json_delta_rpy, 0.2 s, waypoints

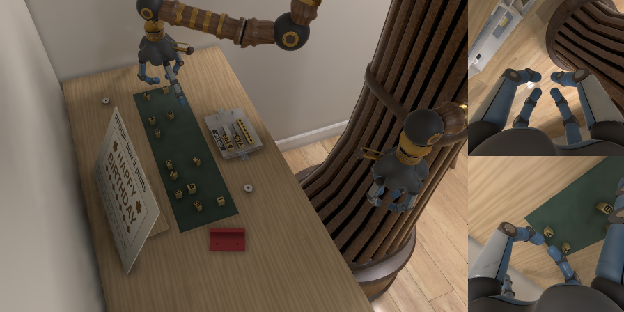R 573 -472 871, 0 0 -100, 99 12 0, 18, tips 0 -19 163, 146 0 157, 0 19 163, -146 0 158. L 177 240 874, 0 0 -100, -1 -100 0, 34, tips 0 27 179, 27 0 179, 0 -27 178, -27 0 179. Base. Camera 826 639 1844, -27 -57 -78, -91 42 0

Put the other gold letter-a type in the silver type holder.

{"right": {"position": {"x": -0.5, "y": 4.3, "z": -9.0}, "thumb": {"thumb_x": 0.0, "thumb_y": 0.2, "thumb_z": -0.2}, "index": {"index_x": -0.5, "index_y": 0.0, "index_z": 0.3}, "middle": {"middle_x": 0.0, "middle_y": 0.2, "middle_z": 0.4}, "ring": {"ring_x": 0.4, "ring_y": 0.0, "ring_z": -0.2}}, "left": {"position": {"x": 0.0, "y": -0.1, "z": 0.1}, "rotation": {"roll": -0.1, "pitch": 0.0, "yaw": 0.0}, "grip": 0.18, "thumb": {"thumb_x": 0.0, "thumb_y": 0.2, "thumb_z": -0.2}, "index": {"index_x": 0.1, "index_y": 0.0, "index_z": 0.0}, "middle": {"middle_x": 0.0, "middle_y": -0.8, "middle_z": 0.3}, "ring": {"ring_x": -0.3, "ring_y": 0.0, "ring_z": -0.5}}, "base": {"forward": 0.1, "left": 0.1, "turn_left": 0.0}}
